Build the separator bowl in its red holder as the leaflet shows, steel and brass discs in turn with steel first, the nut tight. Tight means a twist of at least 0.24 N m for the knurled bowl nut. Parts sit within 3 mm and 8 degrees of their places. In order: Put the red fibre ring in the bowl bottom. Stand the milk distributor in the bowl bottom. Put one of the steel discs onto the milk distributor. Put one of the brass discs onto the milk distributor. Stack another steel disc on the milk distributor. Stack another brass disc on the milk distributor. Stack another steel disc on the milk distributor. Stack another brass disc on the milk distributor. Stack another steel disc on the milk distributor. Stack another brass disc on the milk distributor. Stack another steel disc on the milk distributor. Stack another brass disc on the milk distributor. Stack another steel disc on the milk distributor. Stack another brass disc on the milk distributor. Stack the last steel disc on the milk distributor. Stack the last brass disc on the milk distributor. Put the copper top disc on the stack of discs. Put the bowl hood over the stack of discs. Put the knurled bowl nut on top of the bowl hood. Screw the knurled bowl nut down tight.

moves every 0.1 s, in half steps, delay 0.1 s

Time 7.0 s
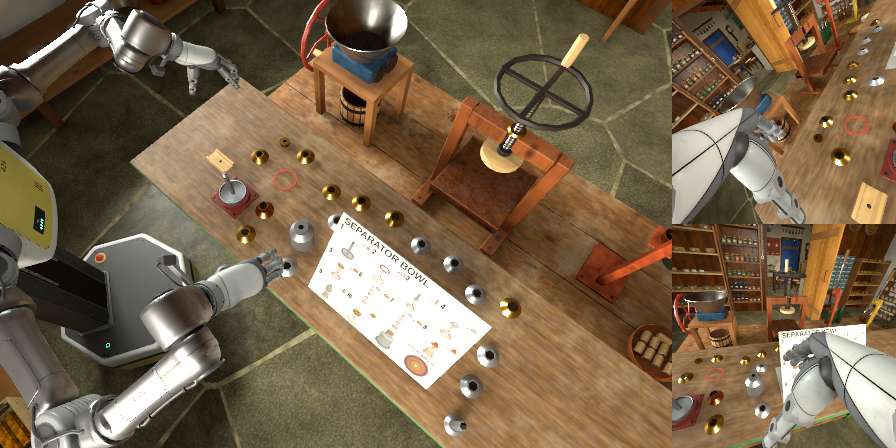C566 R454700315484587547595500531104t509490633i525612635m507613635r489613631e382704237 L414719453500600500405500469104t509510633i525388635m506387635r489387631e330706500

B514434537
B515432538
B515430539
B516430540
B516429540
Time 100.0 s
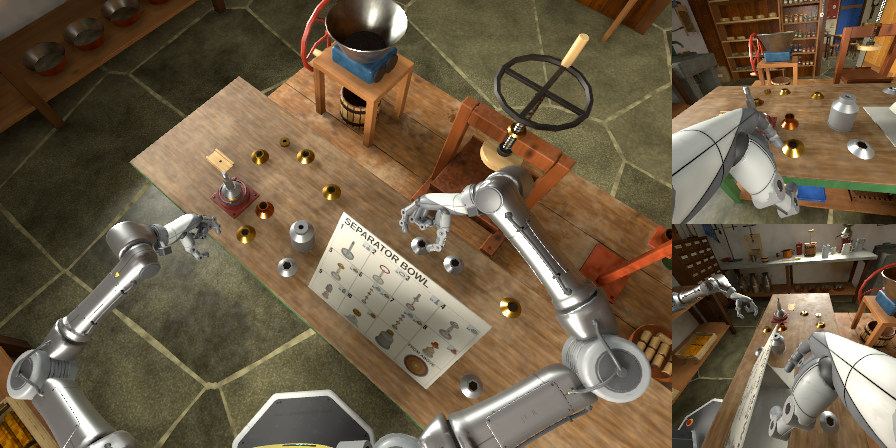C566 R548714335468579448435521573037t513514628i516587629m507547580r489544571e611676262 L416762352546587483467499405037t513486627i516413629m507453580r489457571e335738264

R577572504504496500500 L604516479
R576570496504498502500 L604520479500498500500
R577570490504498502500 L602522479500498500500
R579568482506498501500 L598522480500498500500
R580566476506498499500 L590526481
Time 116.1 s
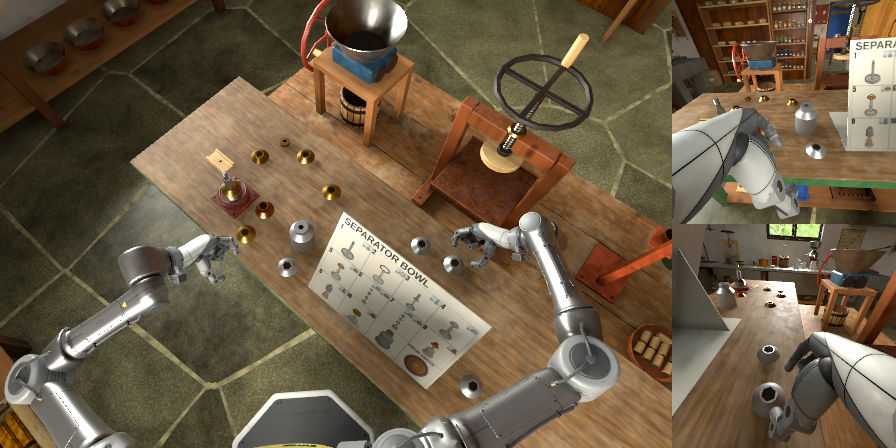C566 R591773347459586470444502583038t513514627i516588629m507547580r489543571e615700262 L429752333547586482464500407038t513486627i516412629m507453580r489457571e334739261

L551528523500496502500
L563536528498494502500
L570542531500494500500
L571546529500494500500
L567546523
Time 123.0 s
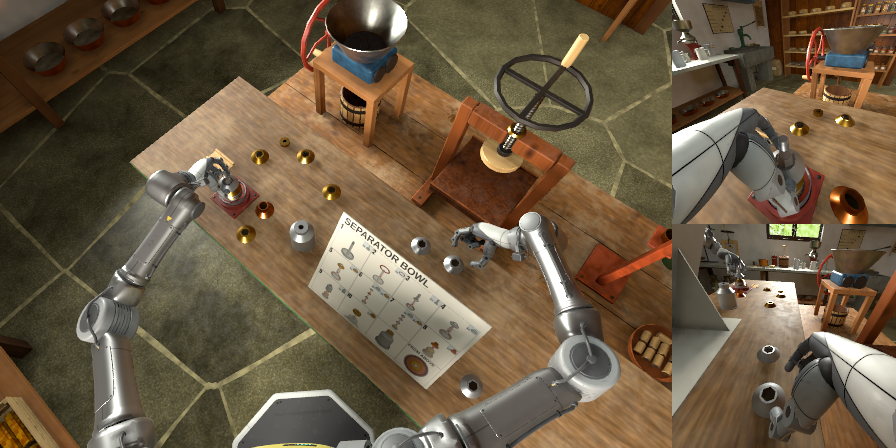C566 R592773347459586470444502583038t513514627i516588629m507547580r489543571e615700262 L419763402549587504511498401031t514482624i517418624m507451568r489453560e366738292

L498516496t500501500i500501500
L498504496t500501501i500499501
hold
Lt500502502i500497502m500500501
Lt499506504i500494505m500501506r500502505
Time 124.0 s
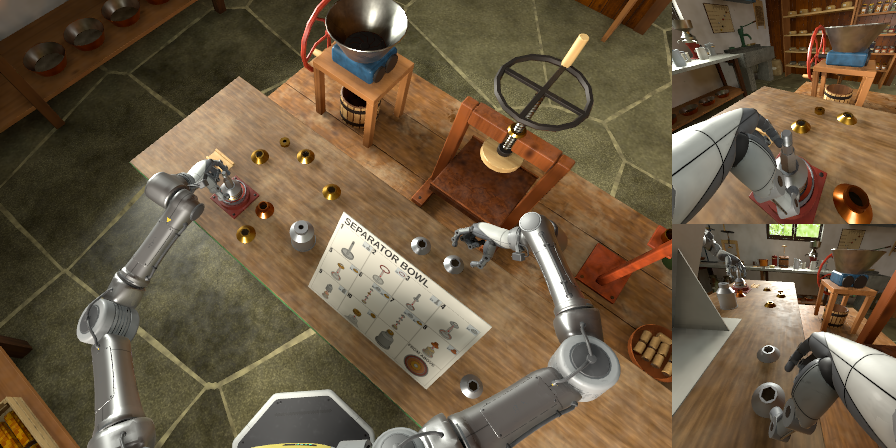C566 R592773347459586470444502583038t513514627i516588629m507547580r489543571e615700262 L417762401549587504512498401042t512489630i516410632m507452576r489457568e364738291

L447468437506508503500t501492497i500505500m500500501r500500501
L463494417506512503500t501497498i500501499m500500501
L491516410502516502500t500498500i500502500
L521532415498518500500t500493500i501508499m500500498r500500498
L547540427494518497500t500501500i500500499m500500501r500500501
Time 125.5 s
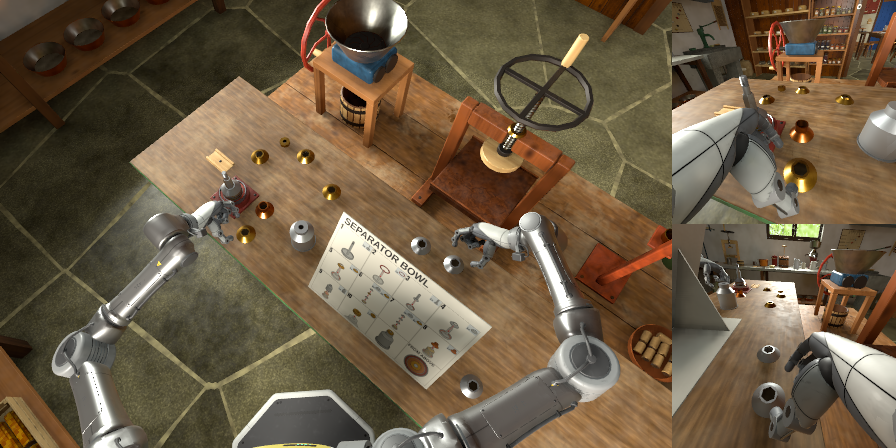C566 R592773347459586470444502583038t513514627i516588629m507547580r489543571e615700262 L424773370549587492487498401038t513486628i516412629m507453580r489456571e350749274

L516528496
L521538494500502500500
L523540494
L521536494
L516526494t500498497i500501498
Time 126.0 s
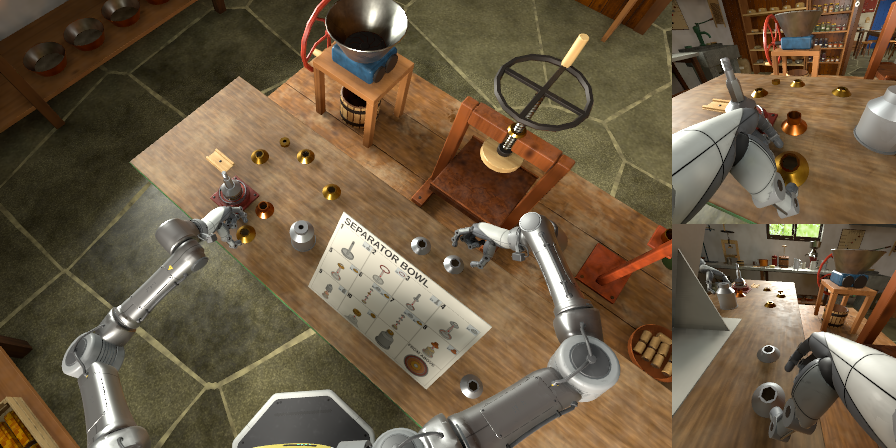C566 R592773347459586470444502583038t513514627i516588629m507547580r489543571e615700262 L430781369549587491486498401038t513486628i516412629m507453580r489456571e353753274

L508518495t501495495i500505495
Li500505495
L502514498t501496498i500506497
Li500506499
Lt500498500i500506500
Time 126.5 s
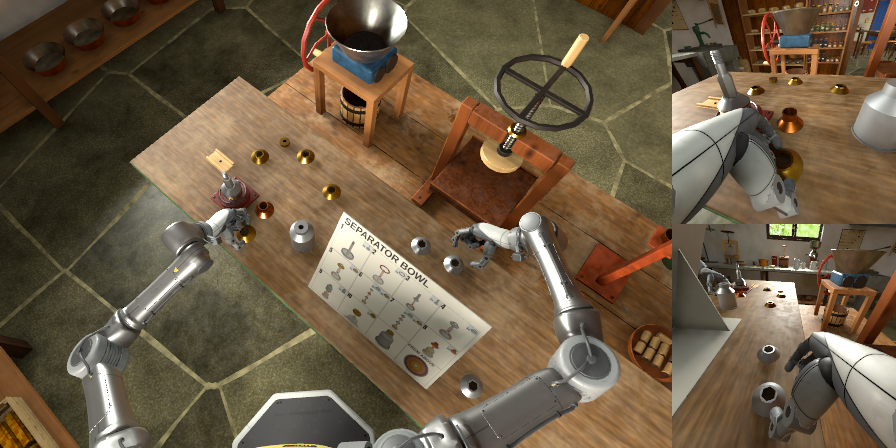C566 R592773347459586470444502583038t513514627i516588629m507547580r489543571e615700262 L431783369549587492486498401031t514483622i517417623m507453580r489456571e355755274

Lt499497503i500504499
L498508496t501486501i502514496m500500497r500500497
L496504496t502476498i504522492
L494488501t502473496i505526490m500500496r500500497
L487466507500498500500t502473494i504527489m500500497r500500497
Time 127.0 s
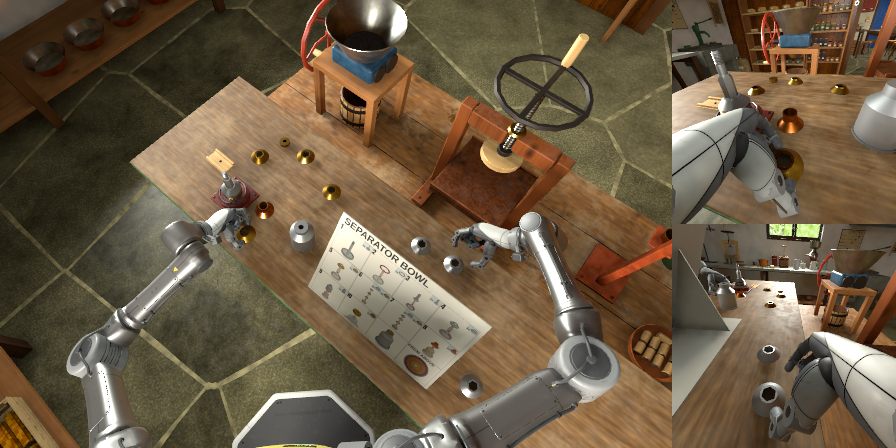C566 R592773347459586471444502583038t513514627i516588629m507547580r489543571e615700262 L431783369549587491486498401031t514482624i517417624m507453578r489456569e355755274

L472436517502496500500t502472492i503527490m500500497r500500497
L454418521502494500500t503471491i503526490m500500497r500500497
L442414522500492500500t503471491m500500497r500499497
L438416525500494500500t503471491m500500497r500499497e475442513
L439418530500494500500t503471491m500500497r500499497
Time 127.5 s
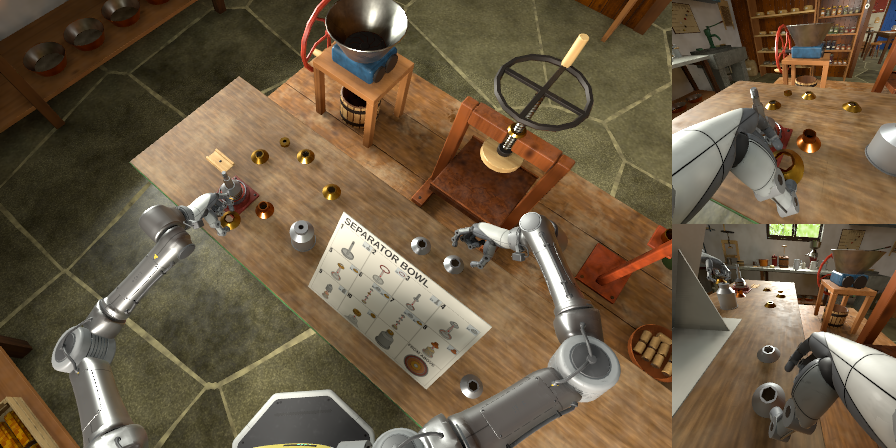C566 R592773347459586471444502583038t513514627i516588629m507547580r489543571e615700262 L421765375549587494491498400031t514483625i516419624m507453573r489456564e351746277

L444418538500494500500t503471491m500500497r500499497
L457422553500494500500t503471491m500500497
L469428566500494500500t503471491m500499498r500499499
L482440576t503471491m500499498r500499499
L492452577502496500500t503471491m500499499
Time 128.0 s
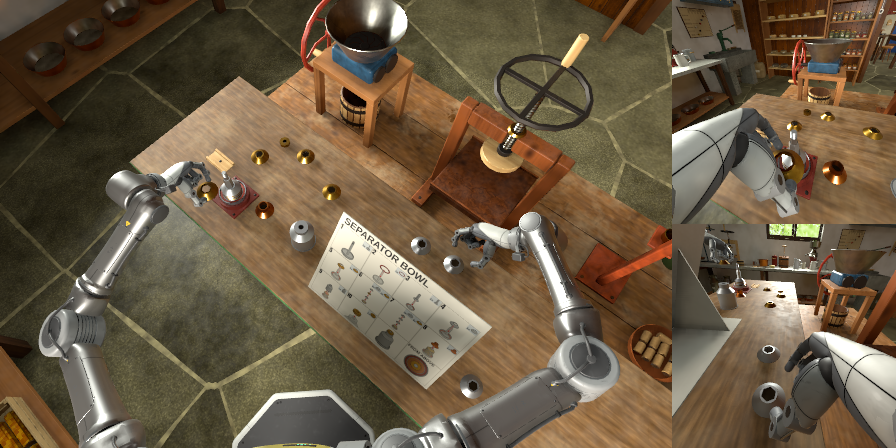C566 R592773347459586470444502583038t513514627i516588629m507547580r489543571e615700262 L409745389550586496496497400031t514483625i516419624m507452568r489454561e351731285

L506474562502494502500t503471491
L516492539t503471491
L512498517t502471491i504526491
L502498504t502471491
L498500498t503471491
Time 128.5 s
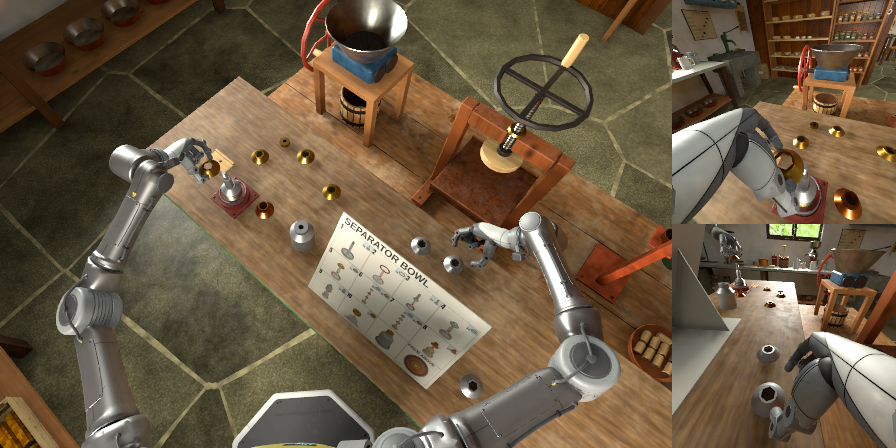C566 R592773347459586470444502583038t513514627i516588629m507547580r489543571e615700262 L411740402550587497498498400031t514483625i516418624m507452568r489454560e362723295

Lt503471491
Lt503471491
Lt503471491
L500500496t503471491
Lt503471491
Lt503471491
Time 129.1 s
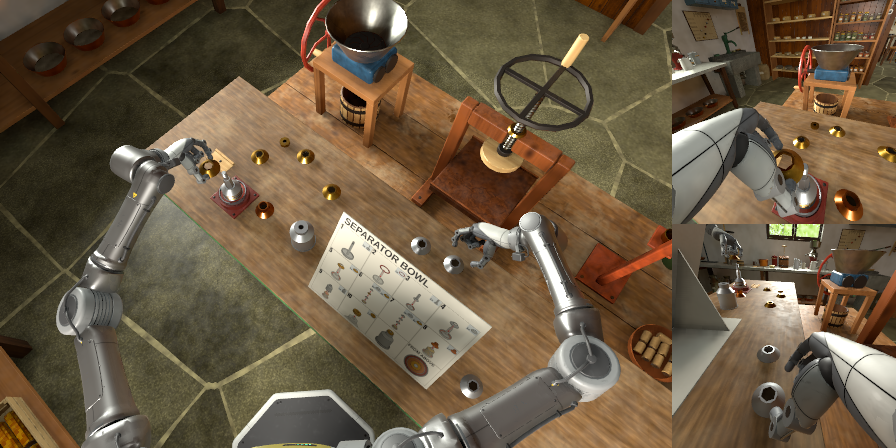C566 R592773347459586470444502583038t513514627i516588629m507547580r489543571e615700262 L411741402549587498499498400031t514482625i516418624m507452568r489454560e362723295

Lt503471491
Lt503471491
Lt502471491
R496504496 L510500497t502471491
R489518491502498500500 L530504497t502471491
R482532486 L540522498t502471491
R478540482500498500500 L538548496t502471491
R480538482 L524564496t502471491
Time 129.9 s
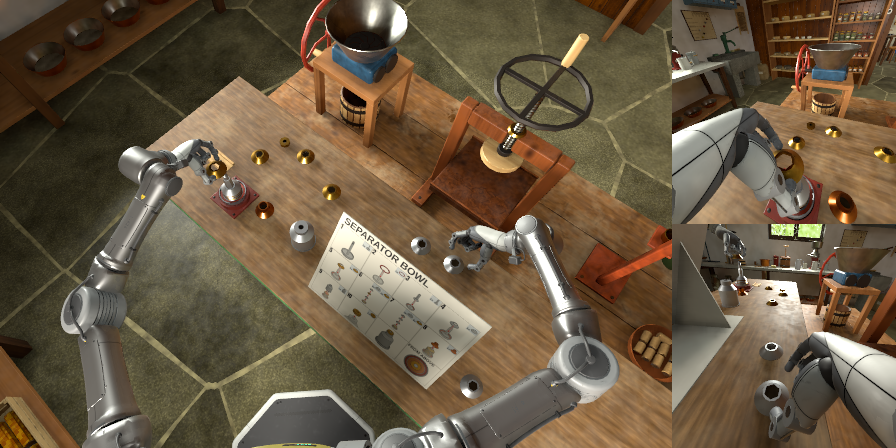C566 R590777346459587471444501583038t513514627i516588629m507547580r489543571e615701261 L416743402549587497499498400031t514482625i516418624m507451568r489454560e364725296

R480530486 L508566497t502471491
R487518489t501503497i500496497 L498560498500500498500t502471491
R491516493t501505496i500495495 L500552498t502471491
R493516495i500495495 L502546500t502471491
Rt501503498i500495498 L500542498t502472491e504514498
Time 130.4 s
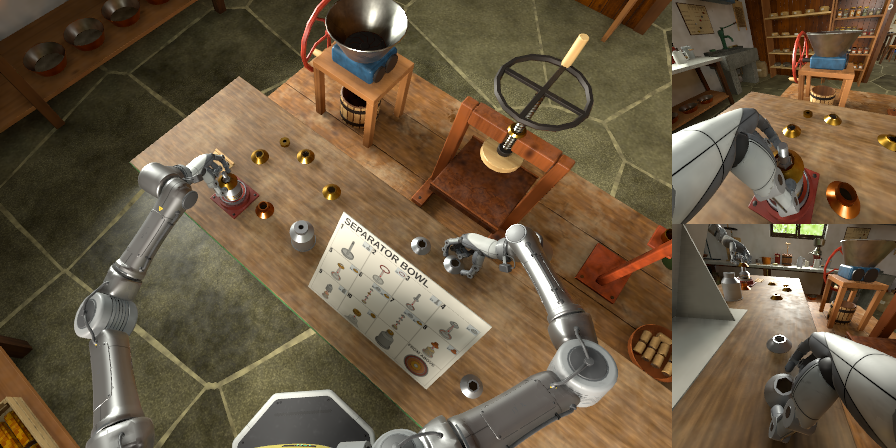C566 R586783343460587470443502582034t514516624i517585626m507547580r489543571e616704260 L420759401550586497498498400031t514482625i516418625m507451568r489454560e367734294

Ri500494500 L500532498t501485497i502514496
Rt499503504i500495500 L498516498t500501500i500501500
Rt501515502i502486496m500500497r500500498 Lt500501501i500499501
R500508496t502526498i504478492r500500497
R494498499t502528496i504475490m500500496r500500497 Lt500502502i500498502m500500501r500500501
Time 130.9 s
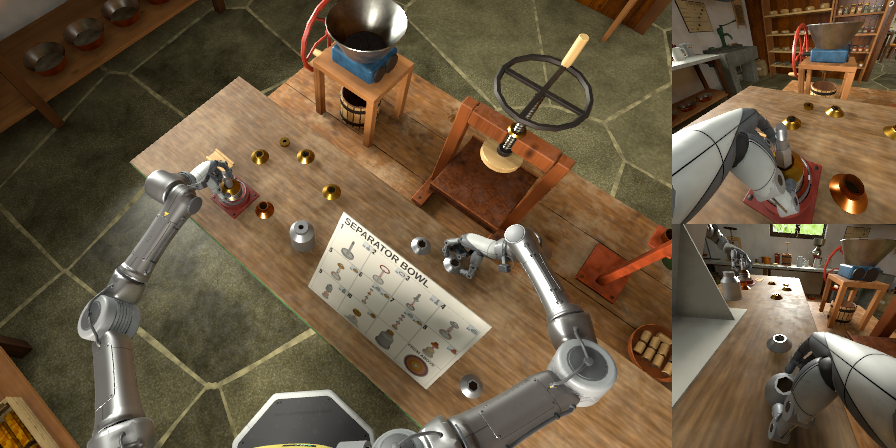C566 R586783343460587470443502582031t514517624i517582624m507547579r489543571e616704260 L420767401550586497498498400031t514482625i516418625m507451568r489454560e367737293

R484478504t502528494i504473489m500500497r500500497 Lt499506504i500494505m500501506r500502505
R467456515500504502500t502528492m500500497r500500497 L496488498t499507504i500493506m500502508r500503507
R447436530502510500500t503529491i504475490m500500497r500500497e495470511 L488466497m500502508r500503507
R430432539502512500500t503529491m500500497r500501497e490470519 L471446495504498500500i500498502m500500506r500501506
R420438544502512500500t503529492m500500497r500501497e487480526 L453434493506496501500t500500501m500499504
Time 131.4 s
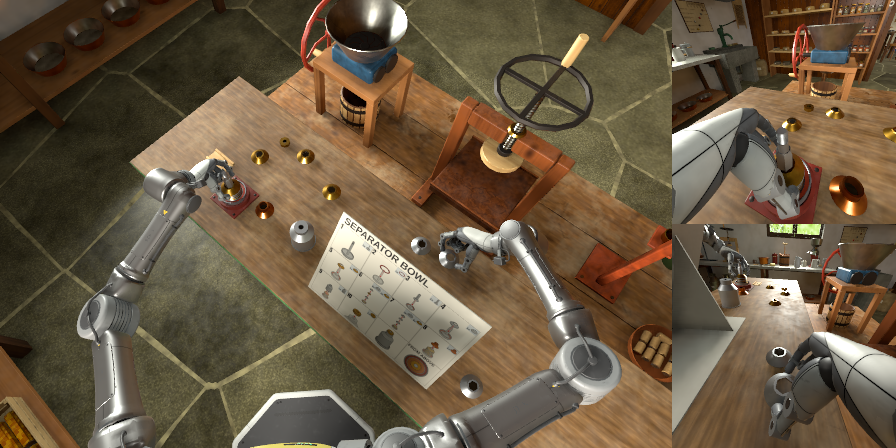C566 R580776347459587471446502584031t514517626i517581624m507547574r489543565e615699261 L419764402550587497499498400041t512489630i516410632m507454575r489457567e366735293

R416446547500514500500t503529492m500500497r500501497e483484532 L447444473506494501500m500499503
R414450547500514502500t503529491m500500497e480484536 L454460440508492501500r500500501
R414450545502512502500t503529491m500501498r500501498 L467482413506492499500
R412452543502512500500t503529491m500501498 L483496399r500500501
R410456544502512500500t503529491m500501499r500501499 L498504400500498498500
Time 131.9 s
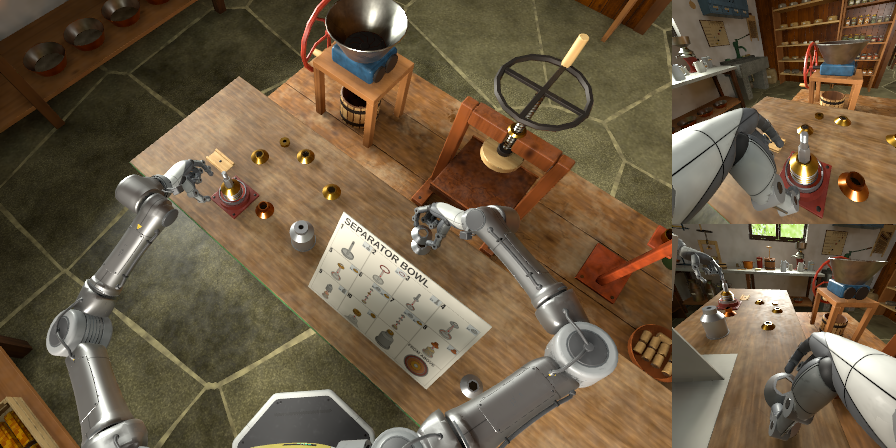C566 R558761360455586476456502590031t514517626i517582624m507547569r489545561e611693268 L408752391549587506505504400042t512489631i516409632m507453580r489457571e351735283

R410458544502512500500t503529491m500501499r500501499 L502504403498498498500
R410460544500512500500t503529491 L499502418494500499500
R408458542500512500500t503529491e457476553 L496498438492502499500
R408460540502514500500t503529491 L494496464492502499500
R407460538502514500500t503529491 L496498484
